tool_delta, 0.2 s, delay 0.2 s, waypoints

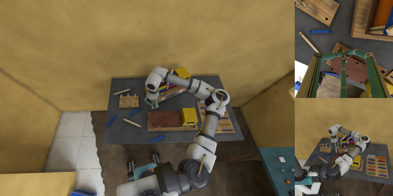R 37 863 432, 2 100 1, 100 -2 4, 8, tips 0 -7 197, 11 5 199, -12 5 199. Base. Camera 1810, 0 87 49, 100 0 0

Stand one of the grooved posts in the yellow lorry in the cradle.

R473613490502499500492t500504499i484496494m515497495 B500500500
